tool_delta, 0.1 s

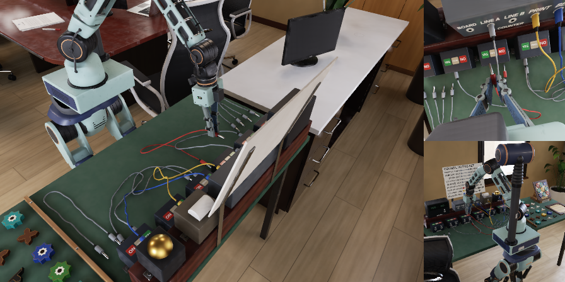R 28 684 816, 14 99 -10, -56 0 -83, 12. Base. Camera 833, 2 67 74, 100 -3 0

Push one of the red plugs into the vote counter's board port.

R539476505499500508488 B500500500
